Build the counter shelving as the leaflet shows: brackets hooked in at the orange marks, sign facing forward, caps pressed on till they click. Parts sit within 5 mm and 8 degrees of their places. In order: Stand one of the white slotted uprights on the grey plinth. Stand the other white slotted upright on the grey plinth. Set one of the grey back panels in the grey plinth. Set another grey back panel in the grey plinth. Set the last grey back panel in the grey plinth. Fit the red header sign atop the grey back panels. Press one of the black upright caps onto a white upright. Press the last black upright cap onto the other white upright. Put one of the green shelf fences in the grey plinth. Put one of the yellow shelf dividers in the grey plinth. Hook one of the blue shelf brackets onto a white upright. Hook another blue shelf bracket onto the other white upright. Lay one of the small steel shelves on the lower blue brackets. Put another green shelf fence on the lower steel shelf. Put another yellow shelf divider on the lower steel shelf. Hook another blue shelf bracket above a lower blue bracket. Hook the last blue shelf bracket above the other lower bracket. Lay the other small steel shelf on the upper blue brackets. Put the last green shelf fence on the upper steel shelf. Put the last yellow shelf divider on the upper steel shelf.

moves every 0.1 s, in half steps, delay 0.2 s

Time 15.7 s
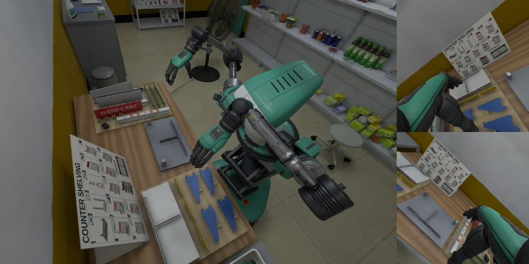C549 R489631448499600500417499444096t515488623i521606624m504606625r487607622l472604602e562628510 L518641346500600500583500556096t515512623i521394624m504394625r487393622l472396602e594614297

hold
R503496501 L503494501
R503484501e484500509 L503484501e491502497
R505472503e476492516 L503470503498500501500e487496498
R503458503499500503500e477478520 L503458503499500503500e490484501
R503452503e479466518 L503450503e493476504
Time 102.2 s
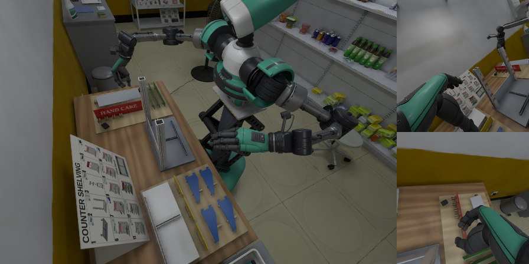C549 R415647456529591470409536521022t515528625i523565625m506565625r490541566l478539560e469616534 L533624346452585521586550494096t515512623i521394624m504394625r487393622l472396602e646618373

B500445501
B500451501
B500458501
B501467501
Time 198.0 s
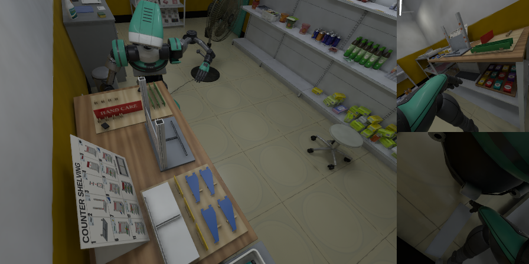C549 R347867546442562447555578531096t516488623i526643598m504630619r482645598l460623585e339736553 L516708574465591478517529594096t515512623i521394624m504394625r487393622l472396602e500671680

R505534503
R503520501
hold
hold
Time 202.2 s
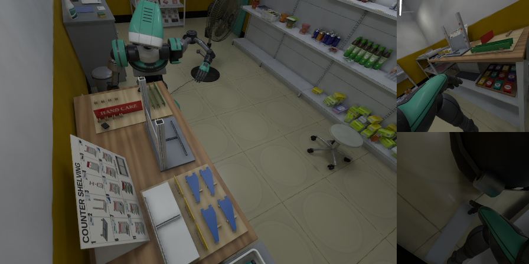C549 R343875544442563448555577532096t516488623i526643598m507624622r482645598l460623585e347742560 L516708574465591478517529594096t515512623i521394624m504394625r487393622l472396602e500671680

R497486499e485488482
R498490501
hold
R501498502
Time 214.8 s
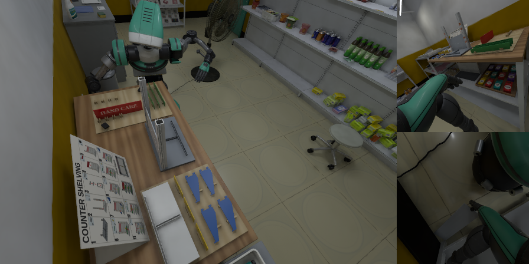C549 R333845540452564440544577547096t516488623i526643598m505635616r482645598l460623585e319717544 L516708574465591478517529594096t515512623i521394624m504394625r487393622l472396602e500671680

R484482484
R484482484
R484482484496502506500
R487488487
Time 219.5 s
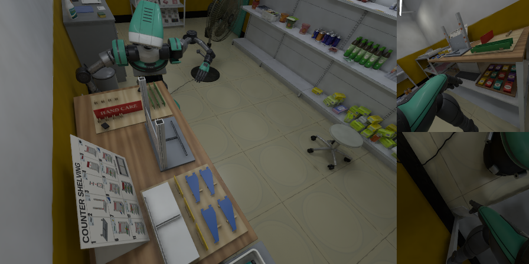C549 R323820529443545431532589532096t516488623i526643598m505625621r482645598l460623585e307702545 L516708574465591478517529594096t515512623i521394624m504394625r487393622l472396602e500671680

hold
hold
R497500499497500505500
hold
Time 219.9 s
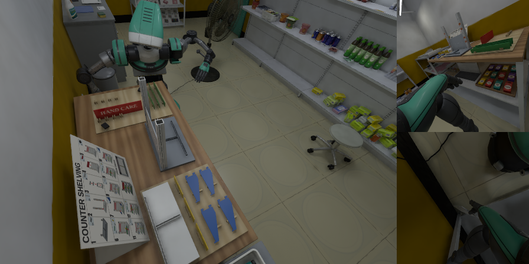C549 R322819529441538429527592527096t516488623i526643598m505623622r482645598l460623585e308703545 L516708574465591478517529594096t515512623i521394624m504394625r487393622l472396602e500671680

hold
R497498497494500506500e509508491
R497496497491500509500
R497494497489500510500
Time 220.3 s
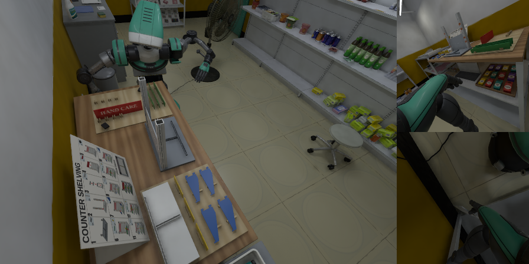C549 R322818529441537429526593527096t516488623i526643598m505623622r482645598l460623585e308703545 L516708574465591478517529594096t515512623i521394624m504394625r487393622l472396602e500671680

R497494499489500510500
R497494499489500510500
R498494501489500510500
hold
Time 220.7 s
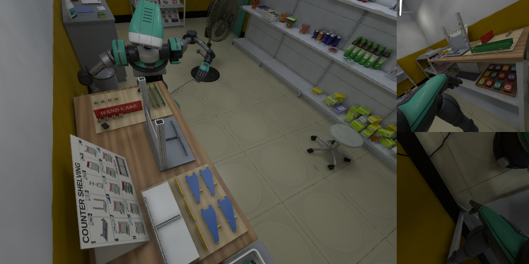C549 R322817528439529426521596520096t516488623i526643598m505623622r482645598l460623585e310706544 L516708574465591478517529594096t515512623i521394624m504394625r487393622l472396602e500671680

R500498500497500505500
hold
hold
R499498498495500504500
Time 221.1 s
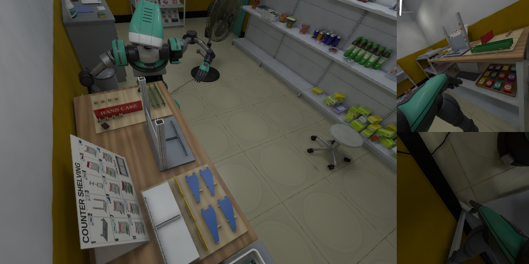C549 R322816529438524425517597517096t516488623i526643598m506623622r482645598l460623585e311708544 L516708574465591478517529594096t515512623i521394624m504394625r487393622l472396602e500671680

R499498498492500507500
R500496500491500509500
R500496500489500510500
R500496500489500510500
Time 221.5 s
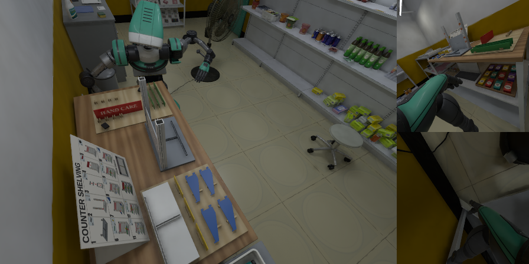C549 R322815528437520425514598514096t516488623i526643598m506623622r482645598l460623585e312709544 L516708574465591478517529594096t515512623i521394624m504394625r487393622l472396602e500671680

R503496501490500508500
R500496500494500506500
hold
hold
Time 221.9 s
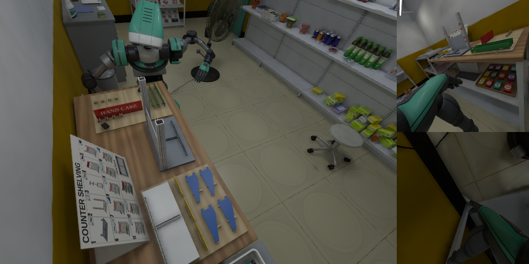C549 R322814529436511424508599507096t516488623i526643598m506624622r482645597l460623585e315712544 L516708574465591478517529594096t515512623i521394624m504394625r487393622l472396602e500671680

hold
hold
hold
R497500499
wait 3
R501498502495500504500
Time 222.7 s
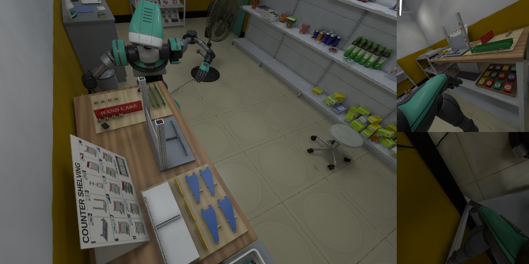C549 R321814528436510424507600506096t516488623i526643598m506624622r482645597l460623585e315713544 L516708574465591478517529594096t515512623i521394624m504394625r487393622l472396602e500671680

R503498501490500508500
R503496503487500511500
R503496503487500511500
R504496505489500510500
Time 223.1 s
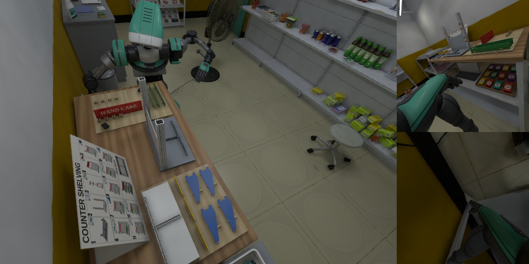C549 R322814528436504423504600502096t516488623i526643598m506624622r482645597l460623585e316714544 L516708574465591478517529594096t515512623i521394624m504394625r487393622l472396602e500671680

R503498503489500510500
R503498503487500513500
R503498503487500513500
R505498503487500511500
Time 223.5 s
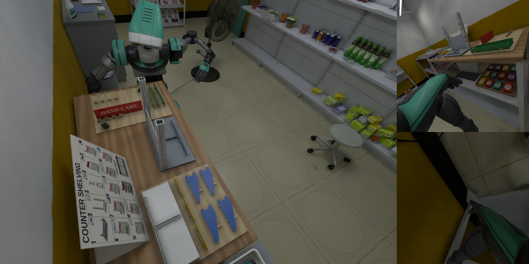C549 R322813529436493424496600494096t516488623i526643598m506624622r482645597l460623585e320719545 L516708574465591478517529594096t515512623i521394624m504394625r487393622l472396602e500671680

R503500503489498510500
R503500503489498510500
R503500503489500510500
R503500503487500511500
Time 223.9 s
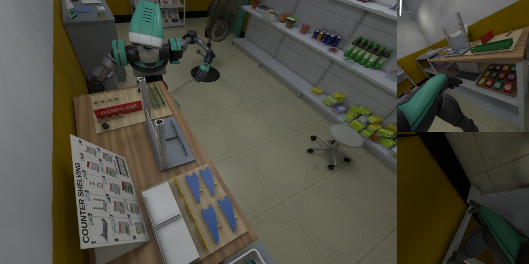C549 R323812530437481424488598485096t516488623i526643598m506624622r482645597l460623585e324724546 L516708574465591478517529594096t515512623i521394624m504394625r487393622l472396602e500671680

R503500503489500510500
R503502501494500506500
R499504498
R499506496
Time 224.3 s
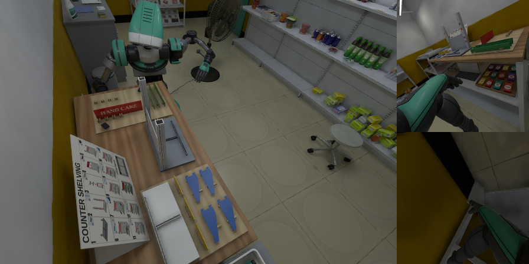C549 R323812531439471427481596477096t516488623i526643598m506624622r482645597l460623585e328728549 L516708574465591478517529594096t515512623i521394624m504394625r487393622l472396602e500671680

R497508499
R497508499
R497508497
hold
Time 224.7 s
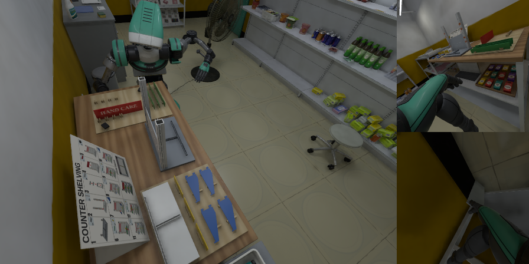C549 R323813530439470427481595477096t516488623i526643598m506624622r482645597l460623585e329730549 L516708574465591478517529594096t515512623i521394624m504394625r487393622l472396602e500671680

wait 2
Rm500498501
R498500501498500501500m499484505
hold
R500500500m499489503
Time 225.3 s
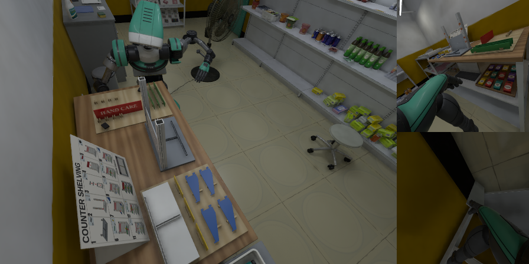C549 R323814530439471427481596477096t516488623i526643598m506622623r482645597l460623585e329730549 L516708574465591478517529594096t515512623i521394624m504394625r487393622l472396602e500671680

hold
hold
hold
hold
